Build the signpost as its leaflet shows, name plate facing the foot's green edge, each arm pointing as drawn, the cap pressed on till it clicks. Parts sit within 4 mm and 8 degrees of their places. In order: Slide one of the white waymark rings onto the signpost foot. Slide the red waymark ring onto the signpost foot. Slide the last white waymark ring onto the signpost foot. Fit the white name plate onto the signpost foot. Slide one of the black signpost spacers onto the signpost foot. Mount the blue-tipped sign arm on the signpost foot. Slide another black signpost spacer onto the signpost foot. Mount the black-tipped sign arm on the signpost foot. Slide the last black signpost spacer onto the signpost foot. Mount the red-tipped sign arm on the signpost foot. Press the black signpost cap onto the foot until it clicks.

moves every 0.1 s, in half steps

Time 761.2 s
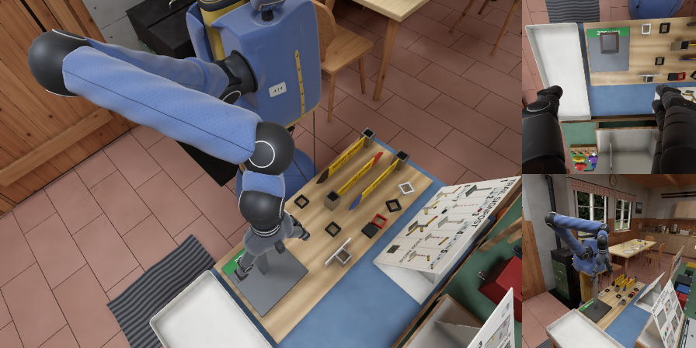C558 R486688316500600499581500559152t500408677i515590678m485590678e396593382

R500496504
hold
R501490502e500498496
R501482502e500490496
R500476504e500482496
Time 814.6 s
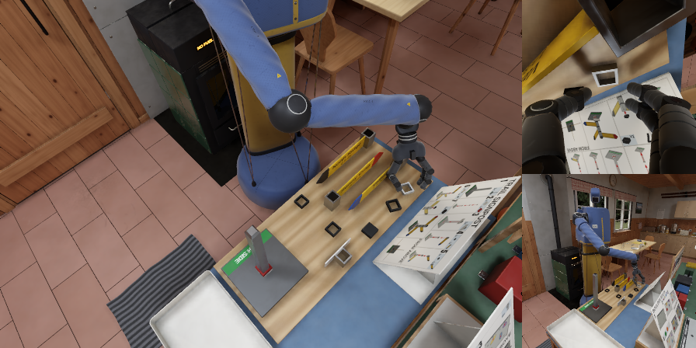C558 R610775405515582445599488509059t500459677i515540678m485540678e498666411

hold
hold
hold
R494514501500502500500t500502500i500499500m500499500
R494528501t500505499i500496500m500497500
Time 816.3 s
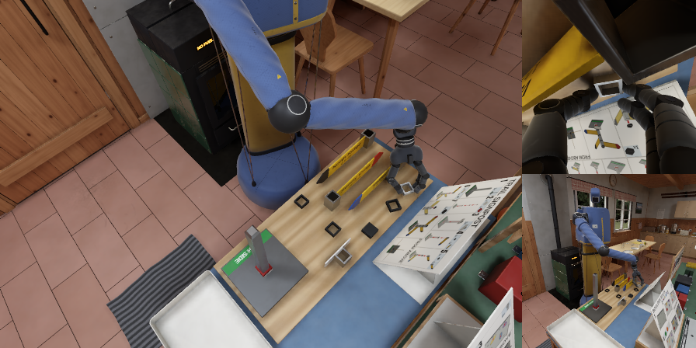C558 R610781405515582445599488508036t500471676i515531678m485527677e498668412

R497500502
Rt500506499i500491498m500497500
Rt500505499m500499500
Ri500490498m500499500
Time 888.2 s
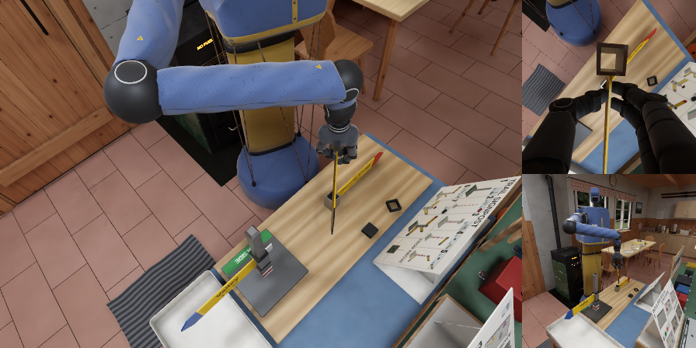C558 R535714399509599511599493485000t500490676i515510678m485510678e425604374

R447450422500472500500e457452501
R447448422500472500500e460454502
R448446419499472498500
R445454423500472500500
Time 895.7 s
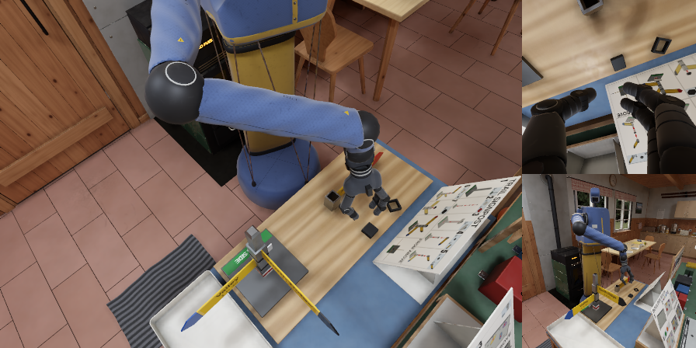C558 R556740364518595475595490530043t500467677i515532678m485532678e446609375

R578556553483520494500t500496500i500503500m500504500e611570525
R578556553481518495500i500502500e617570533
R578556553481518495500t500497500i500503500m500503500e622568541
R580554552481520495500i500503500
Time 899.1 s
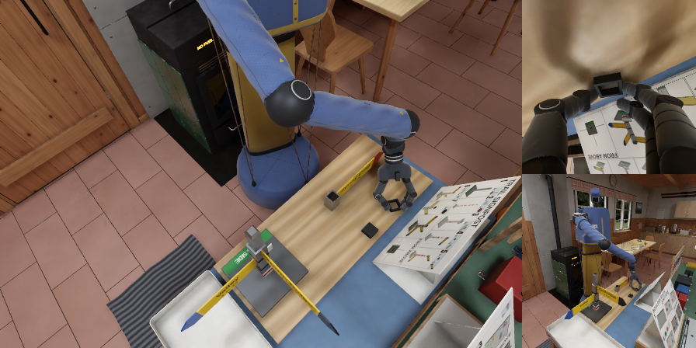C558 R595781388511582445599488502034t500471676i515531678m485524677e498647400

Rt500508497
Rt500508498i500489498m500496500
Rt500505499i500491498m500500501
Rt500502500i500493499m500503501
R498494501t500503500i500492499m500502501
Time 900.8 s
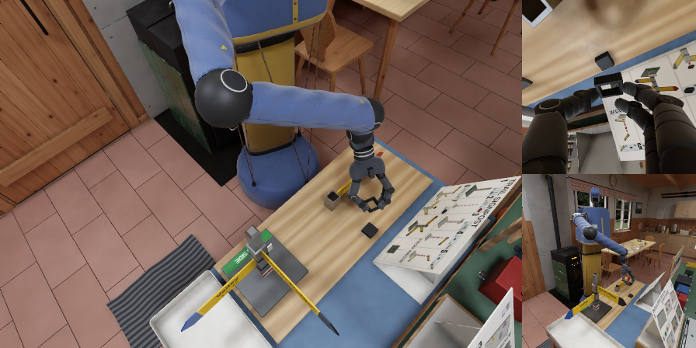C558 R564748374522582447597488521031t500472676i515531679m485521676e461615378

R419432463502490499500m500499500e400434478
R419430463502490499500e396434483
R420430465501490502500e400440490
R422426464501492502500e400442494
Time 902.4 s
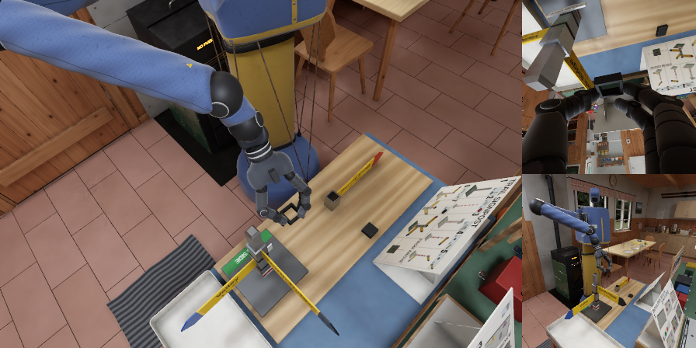C558 R495687340535582455588488546031t500472677i515531679m485520676e364570394

R406458459500494500500t500506498e424498548
R406472459502494499500m500501500e427512546
R422486468m500501500e450514533
R443500477500498500500t500503499i500492498m500503501e473512517
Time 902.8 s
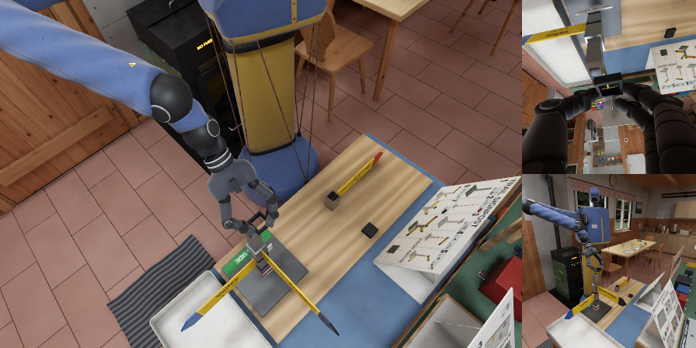C558 R478680332537582457586487550031t500472676i515531678m485521676e347571406

R470502487
hold
hold
hold
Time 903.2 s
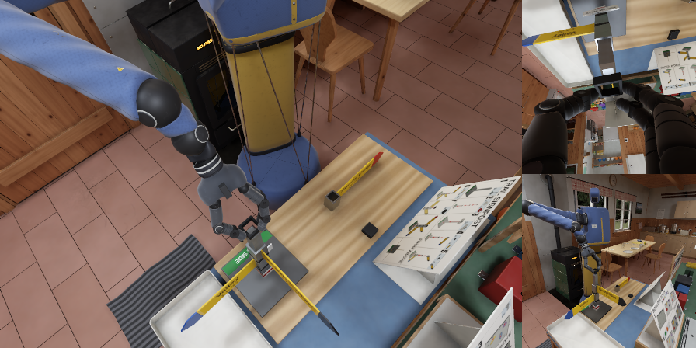C558 R472681330537582457586488550034t500471677i515531678m485523677e344572408

R497500504
hold
R497500504
hold
hold
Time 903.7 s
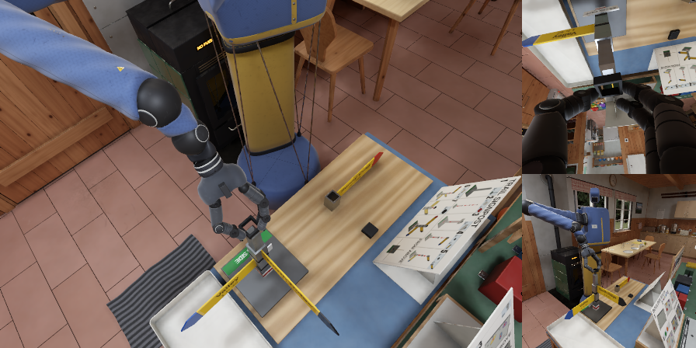C558 R472681330537582457586488550034t500471677i515531678m485523677e344572408

R497518504502502499500
R497534504503504498500e514532480
R499534503e511540482
R497530502e510534485
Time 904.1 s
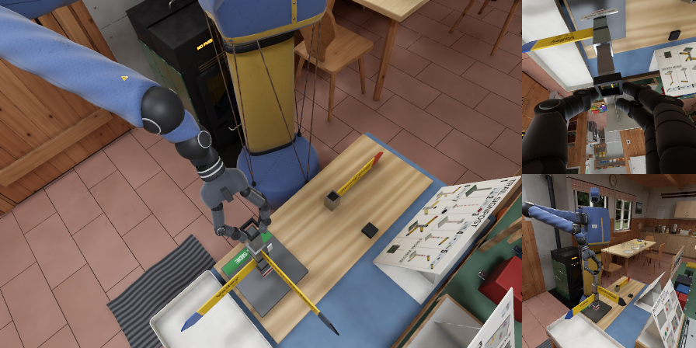C558 R472687330537583458586486548034t500471677i515531678m485523677e344577406

R497530502
R499532503
R498550505
R497566504
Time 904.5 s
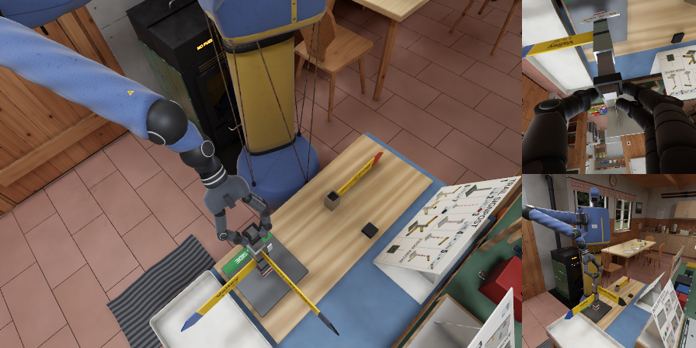C558 R472693330537583458586486548034t500471677i515531678m485523677e344582405

R497570502499500498500e526534476
R497566502t500505499
R497550504t500506499i500492498m500499500
R497532504t500505499i500493499
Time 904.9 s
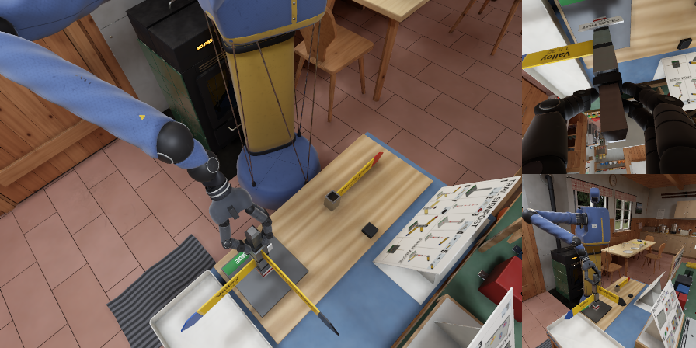C558 R472710330537583458586486548033t500471677i515530678m485523677e346588403

R497514504t500501500i500498500
R497504504t500499500i500501500m500501500
Rt500497500i500502500m500503500
Rt500496500i500503500m500505500
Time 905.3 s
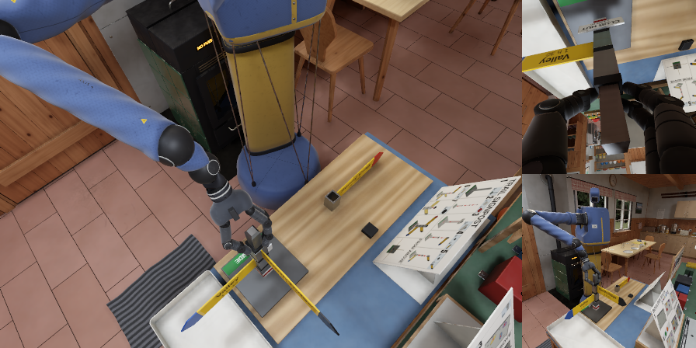C558 R472711331537583457586486548036t500470677i515532679m485524677e346590403

Rt500496500i500504500m500506500
Rt500491500i500508500m500513501
Ri500505500
Ri500503499
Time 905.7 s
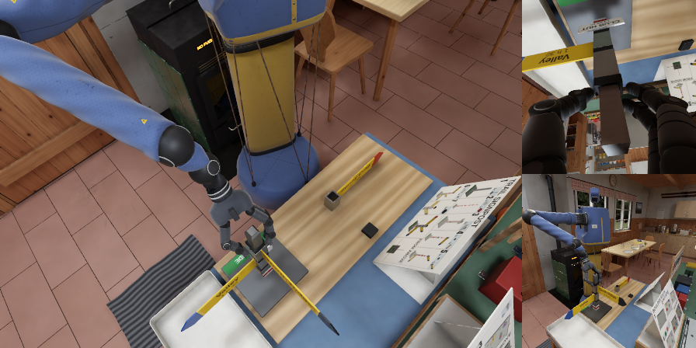C558 R472712331537583458586486548053t500461677i515538679m485535678e346590403

Rm500504500
hold
hold
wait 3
R500498500
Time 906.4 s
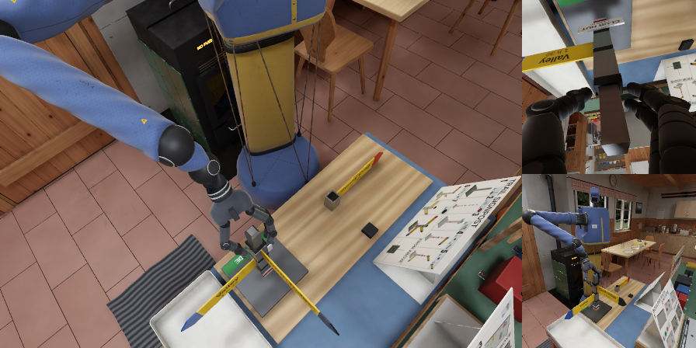C558 R472712331537583457586486548057t500459677i515539678m485539678e346590403

hold
hold
hold
R478488526t500499499i500502500m500502500
R460480550e470494524
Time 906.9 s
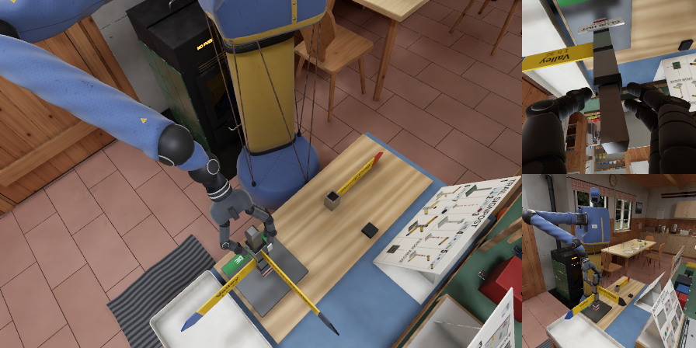C558 R470711332537583457586486548057t500459677i515539678m485539678e344589404

R464482566501506502500
R486492570504512503500i500500501m500499500
R528518562507520505500t500504500i500497500m500497500
R563538551508528507500t500503500e612500414
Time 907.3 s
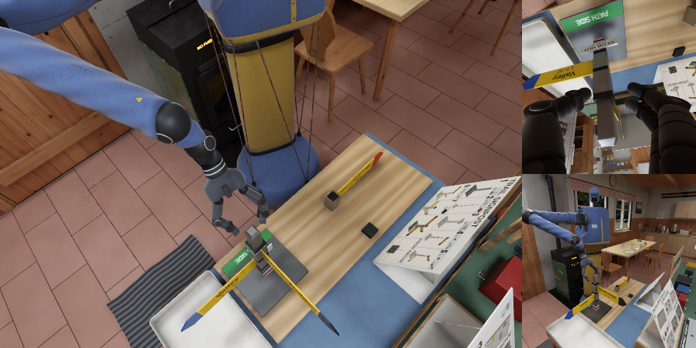C558 R468710346532584457591486540058t500459676i515540678m485539678e343589406

R581544546508532507500t500502500i500498500
R581544551510534506500t500505499i500496499m500496499e642532410
R578542553510532506500t500500501i500499500m500499500e645546418
R576542553510532506500t500503500i500497500m500497500e643564428
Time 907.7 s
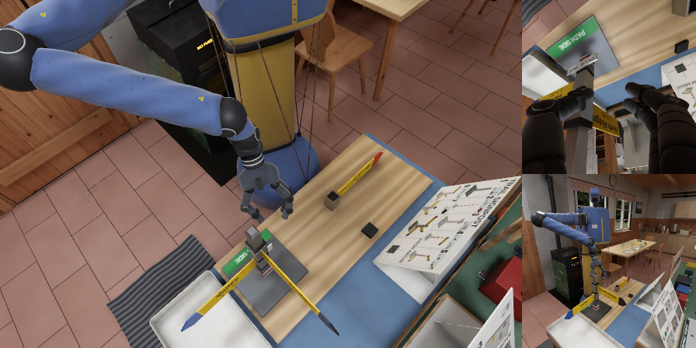C558 R484719355520588457597487519051t500463676i515536678m485536678e370593388

R577540551510532506500t500502501i500498501e650560441
R576544553509534504500t500502500i500499500e656546446
R576542553509534504500t500506499i500496499m500496499e657536457
R575540556511532503500t500505500i500495500m500496500e652538472
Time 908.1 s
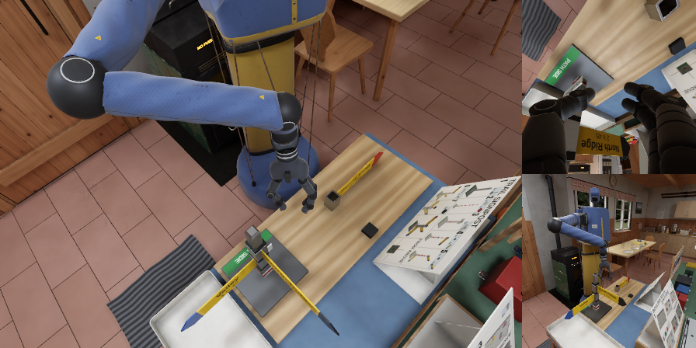C558 R503730368506592461599489490046t500465676i515534678m485534678e402603377

R573538553510532501500m500496500e636538481
R573540555512534500500t500504501i500496501m500497501e629540489
R570540555512534500500i500496500m500496500e636504492
R571540556511534499500t500503499m500498500e643476497
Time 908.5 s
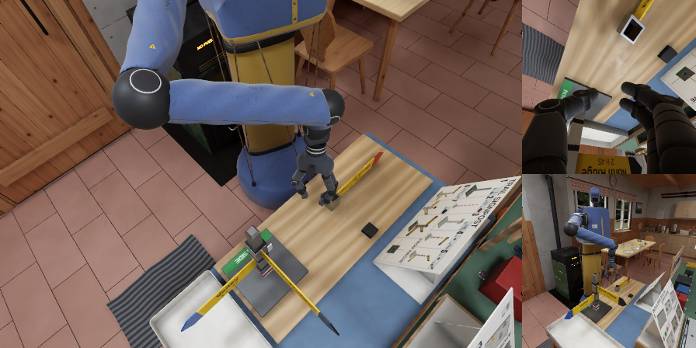C558 R517737379498595468594491468037t500471677i515530678m485530678e431608374

R571536556510532497500t500502500i500496500m500497500e623498506
R569536557510532497500t500503500i500498500m500499500e594538511
R567538558511532496500t500505499i500497499m500497499e578560516
R566538557511532496500t500504500i500495500m500495500e573560519
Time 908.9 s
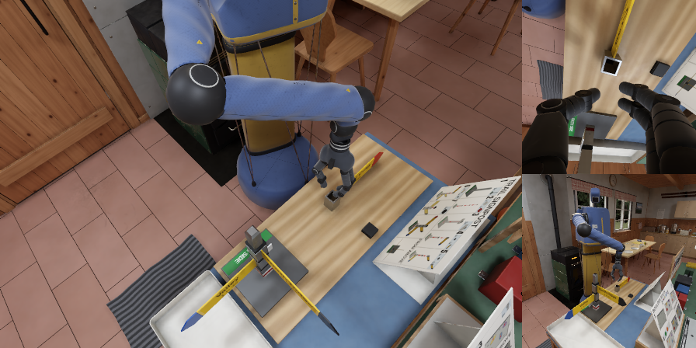C558 R536747393492597478581493442029t500475676i515526678m485527678e454612376

R563544554509530495500m500496500e565562521
R555550549506526494500m500497501e553562521
R535552533504518495500t500502500m500499500e536558519
R516546516503508496500t500506499i500497499m500497499e520546514
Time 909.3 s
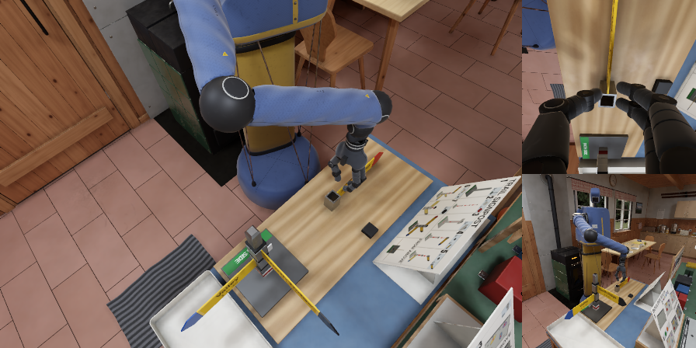C558 R548758403491598485568495427022t500477676i515521678m485523678e465624380

R504526507t500500501i500500499m500498500
Rt500498500i500501500
Ri500501501
hold
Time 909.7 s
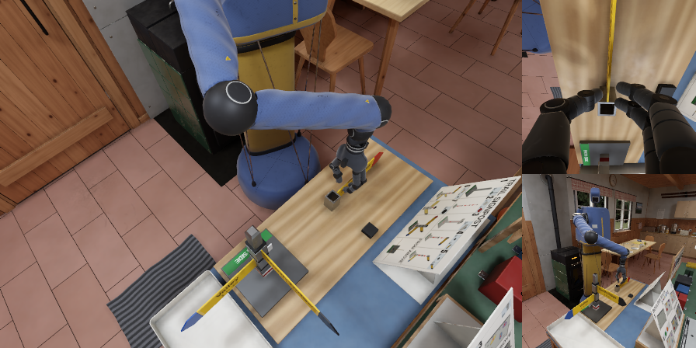C558 R548762403492599486567495426021t500478677i515521678m485521678e466627381

R498502501t500501500
R499516503t500501500
R500530504t500499500i500499499
R499534503t500501500m500499500
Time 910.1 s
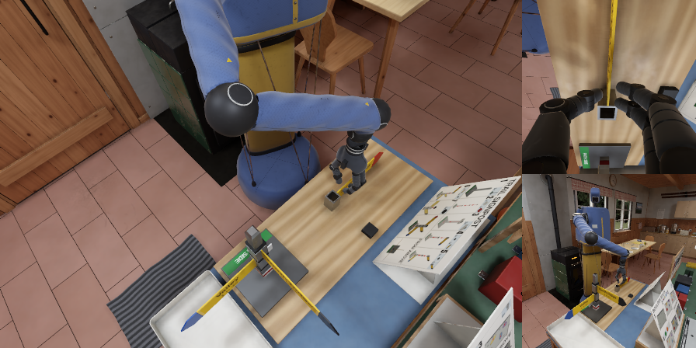C558 R549764404492599486567495426021t500478676i515521678m485521678e466629382

R498528501t500500501
R497524502t500504499i500497499m500497499
R497522502t500501500i500501500m500499500
R498512501i500500501
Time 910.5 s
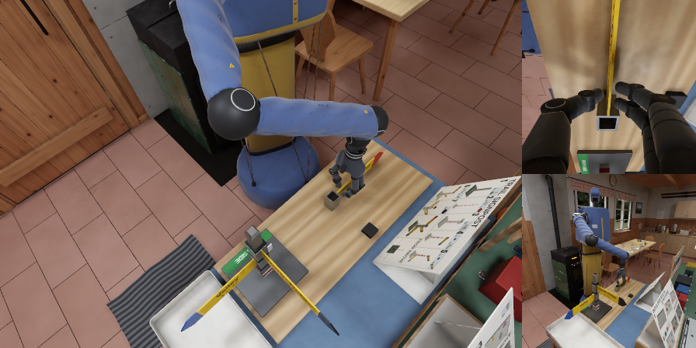C558 R549772404492599486567495426017t500480676i515519677m485519678e467634383

hold
hold
Rt500504500i500495500m500495500
Ri500494500
Rt500505500m500495500
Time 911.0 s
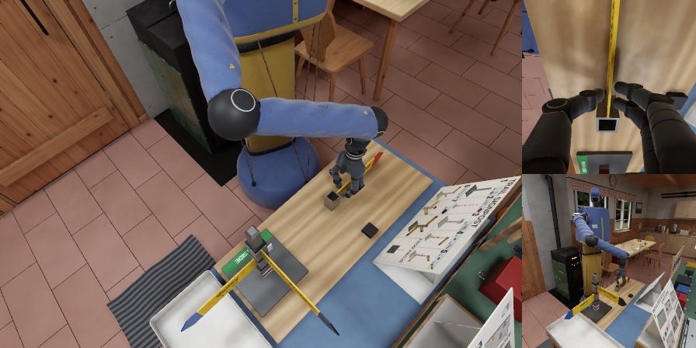C558 R549772403492599485567495426013t500482676i515517678m485517678e466634383

Rt500504500i500494500m500495500
Rt500504500i500494500m500495500
Rt500504500i500494500m500495500
Rt500504500i500494500m500495500
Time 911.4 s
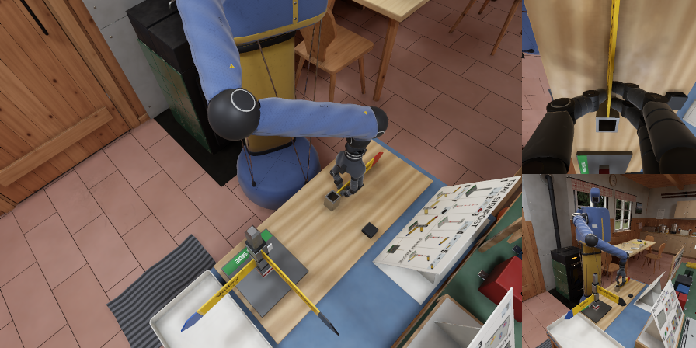C558 R549772403492599485567495426003t500486676i515511679m485512678e466634383

R497500502t500499500i500498499m500499500
Rt500510496i500491496m500492497e511500503
Rt500520489i500484491m500485492
Rt500527485i500478489m500479489
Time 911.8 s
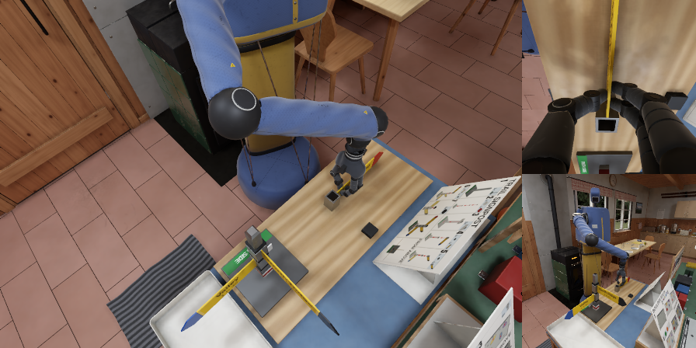C558 R549772403492599485567495426000t500488676i515509678m485510678e467633383

hold
Ri500478489
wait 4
R498496501
hold
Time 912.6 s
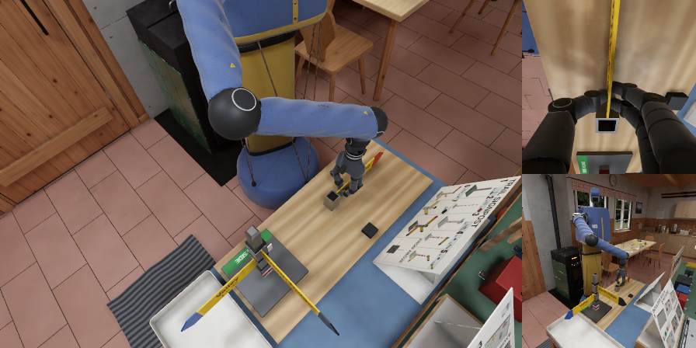C558 R549772403492599485567495426000t500489676i515509678m485509677e467633383

hold
hold
R497464502
R497430502
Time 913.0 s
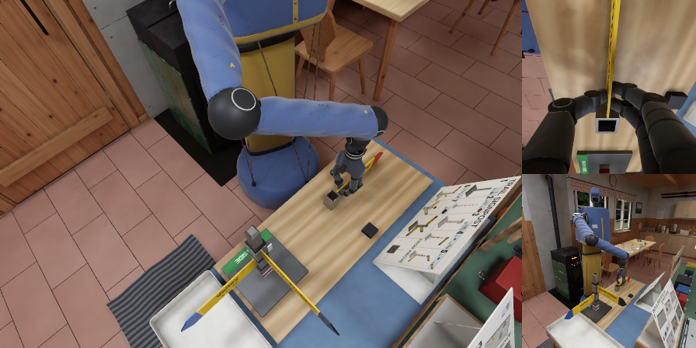C558 R548769404492599485567495426000t500489676i515509678m485509677e466632382

R498414501e500450488
R496410500e500444488
R491404492e490442487
R483406482e479444487
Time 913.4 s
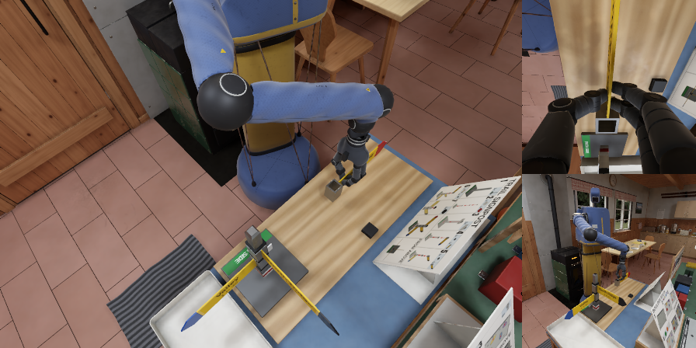C558 R548750403492599485567494426000t500489676i515509678m485509677e464619379

R472406470e466438485
R464406461500500500500
R460408458
R460408458
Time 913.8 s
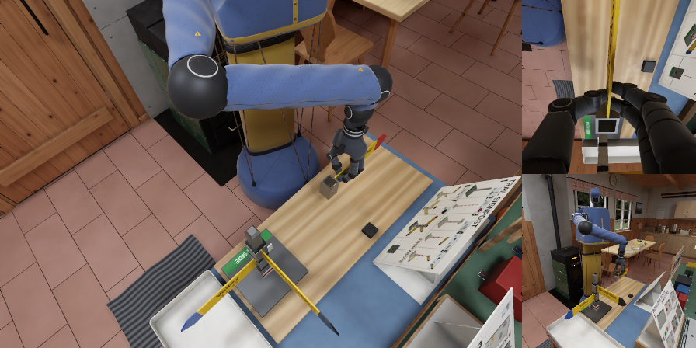C558 R542732396492599485567494426000t500489675i515509678m485509677e453604375

R460406458e449438492
R463406459e451440495
R463406459500500500500e451442498
R459410459e454444501
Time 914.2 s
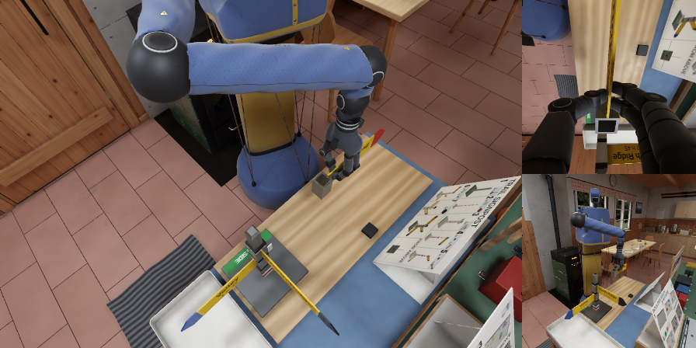C558 R534712386493599485568494427000t500489675i515509678m485509677e440590374

R457408453e448444502
R453416453e450450505
R449420451e457420513
R448424449e464384522
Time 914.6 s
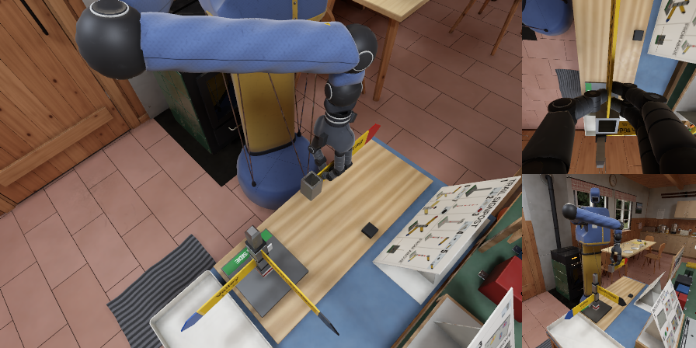C558 R523691374493599485568494427000t500489675i515509678m485509677e426573376

R443432445499502498500e468374532
R437438441e468384537
R430444436e455424530
R426454434e444470518
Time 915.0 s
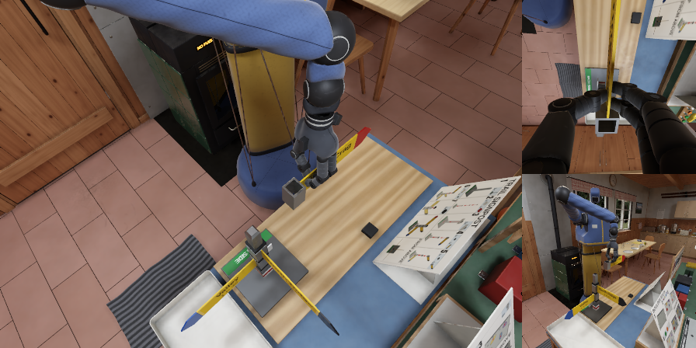C558 R510677361493598484567493426000t500489675i515509678m485509677e415548384

R422468431499500498500e441496510
R420474428e446500510
R421482430e451508507
R423488433e456518504
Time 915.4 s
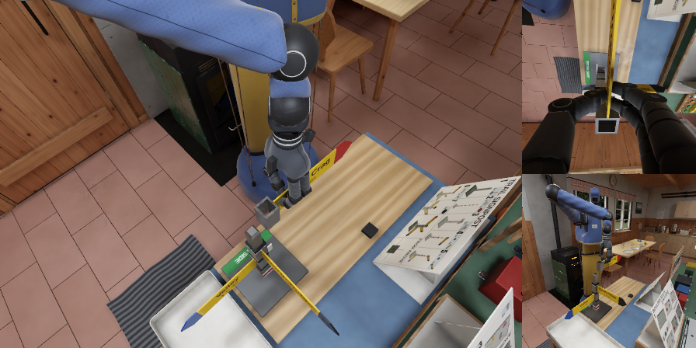C558 R493672345494598484567492426000t500489675i515509678m485509677e399546387

R436494447e469516502
R451500461497502499500e482512501
R473500481
R491498496
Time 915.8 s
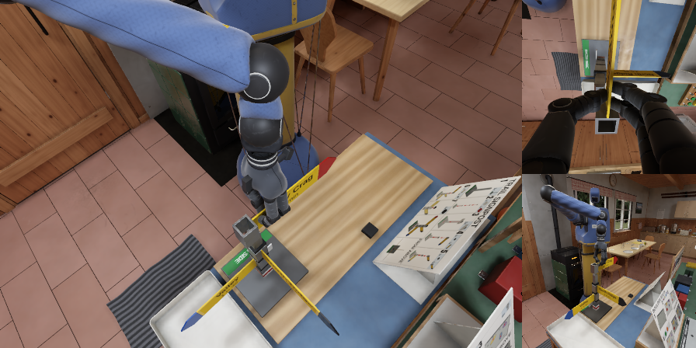C558 R482672335494598483566491426000t500489675i515509678m485509677e391548389

hold
hold
hold
hold
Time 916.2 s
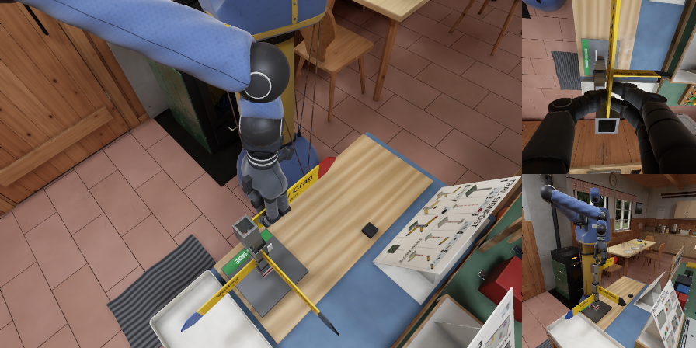C558 R482672335494598483567491426000t500489675i515509678m485509677e391547389

R495498503
R495500503
hold
hold
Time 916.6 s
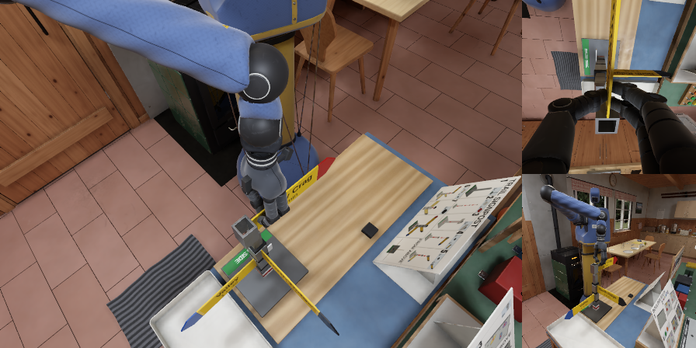C558 R482672335494598483567491426000t500489675i515509678m485509677e391548389

hold
R502508520503498498500
R504518535
R503524533503498498500
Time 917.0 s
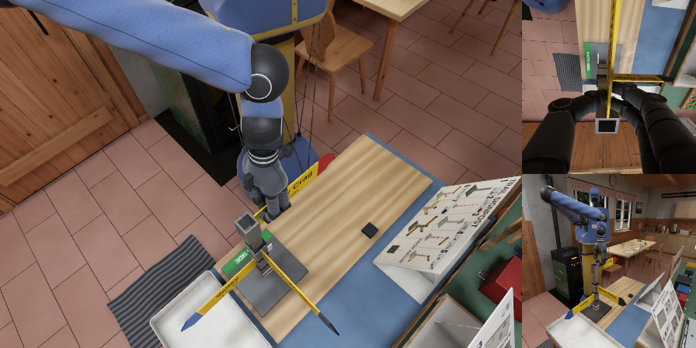C558 R483675340495599484567492427000t500489675i515509678m485509677e391549389

R502524524
R501524513
R498526505e520520486
R497536502502500499500e519526485
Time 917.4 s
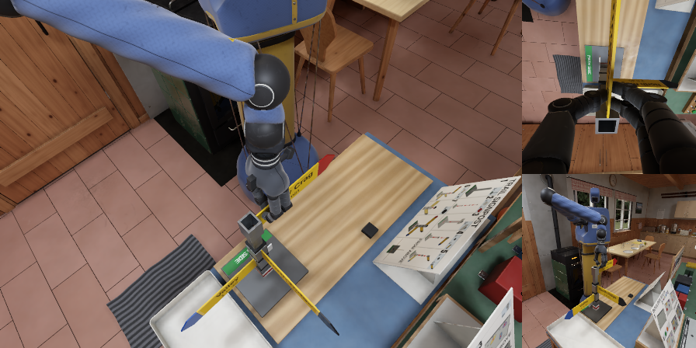C558 R484682342495599485568492427000t500489675i515509678m485509677e391552387

R497546502e520534482
R497558502e523542480
R495566503e525546479
R495554503
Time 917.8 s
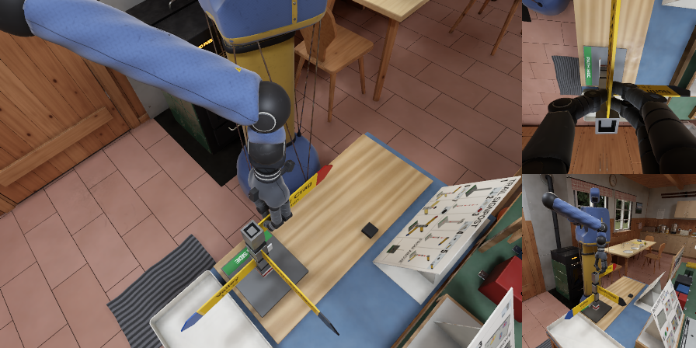C558 R483696342495599486567493427000t500489675i515509678m485509677e394559384

R497536504t500519490i500483492m500485493
R497514504t500507497i500494498m500495498
Rt500499500i500501500m500501500
R497498502t500498500i500502500m500502500
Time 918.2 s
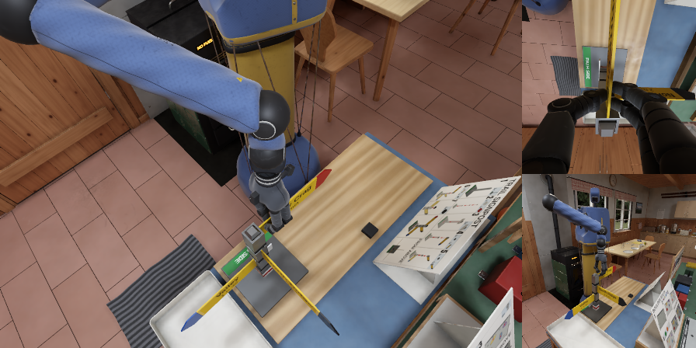C558 R483699342495599485568492427001t500487676i515511679m485511678e394562383

Rt500497500i500503500m500503500
Rt500496500i500504500m500504500
Rt500493500i500507499m500506500
Rt500496500
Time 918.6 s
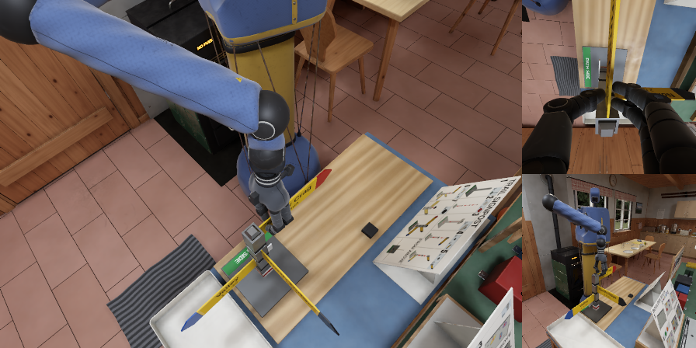C558 R483699342495599485568492427012t500482676i515516678m485515678e394562383

Ri500504500
Rt500499500m500502500
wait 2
R504468507t500498501i500502500m500503501
R511440512t500496501i500504500m500504501e520472503
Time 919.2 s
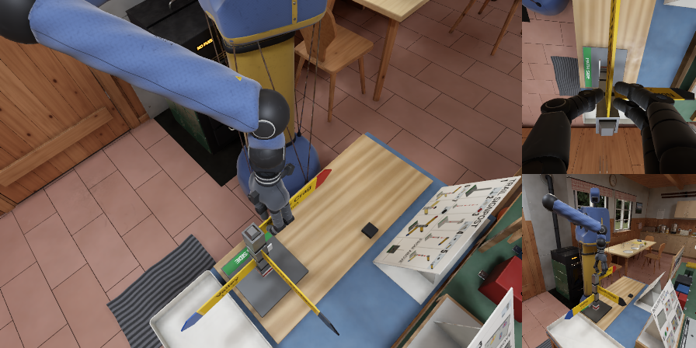C558 R483698342495599486567493427016t500480676i515519678m485518678e394561384

R517444509m500504500
R522464502501500502500t500496500i500504500m500504500
R529482490t500496500i500504500m500504500
R537492484502500503500
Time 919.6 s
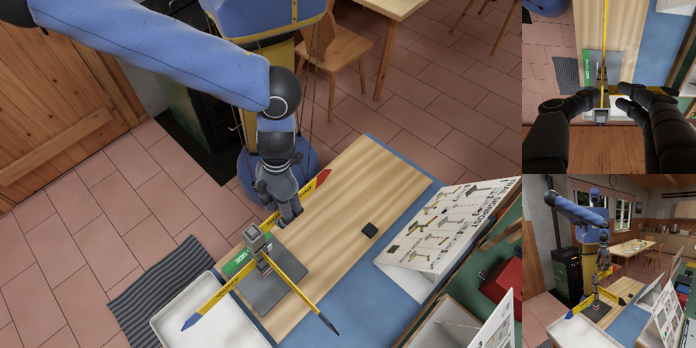C558 R490687342495599486568493427026t500475677i515523678m485523678e398556384

R542500485t500496500i500505500m500505500
R549506489501500502500i500503500e579512481
R553514493502502503500t500495500i500505500m500506500e588516480
R561524498t500497500i500503500m500503500e592526480
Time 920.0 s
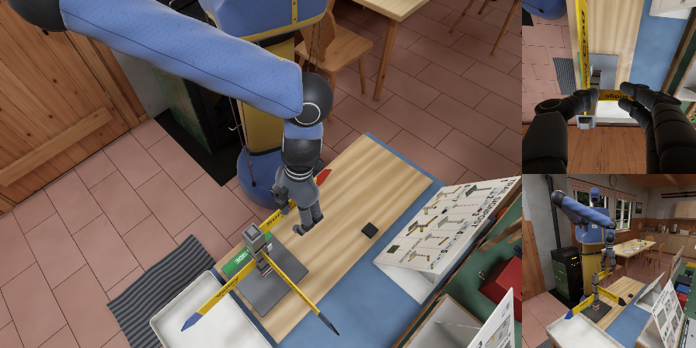C558 R501689339492599488567496426035t500471677i515528678m485528678e412556381

R571540504501500502500t500494500i500506500m500505500
R575552511t500497500i500503500m500503500
R573564516501500502500t500495500i500505500m500505500
R567570522e601558487
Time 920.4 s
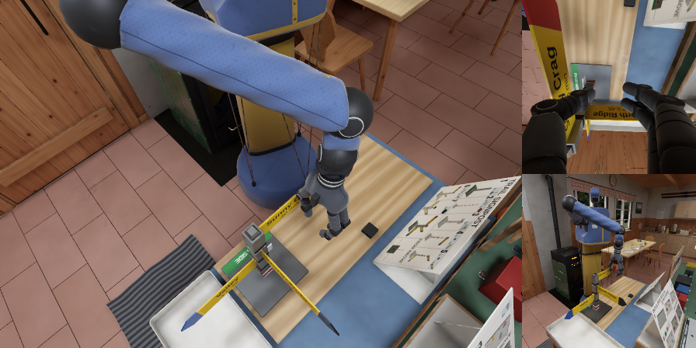C558 R517700340490599489567499426045t500466677i515533678m485533678e431565377

R566576527t500497500i500503500m500503500e594560491
R563576531t500498500i500503500m500503500
R560578533
R557578532t500498500
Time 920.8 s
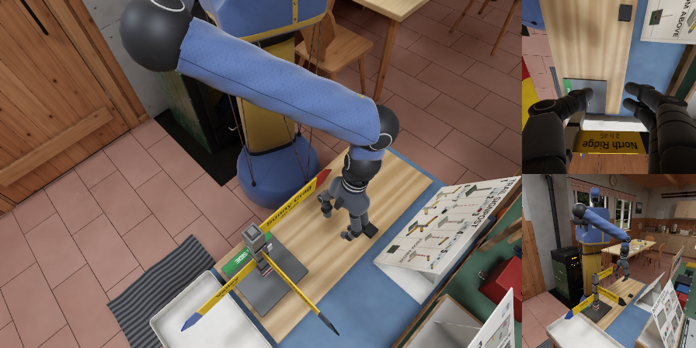C558 R533718346490599489567499426051t500463677i515536678m485536678e447577376

R555580533498498501500e588570505
R558580534i500501500m500501500e588570510
R560578533e586574514
R557578532t500499500i500502500m500501500
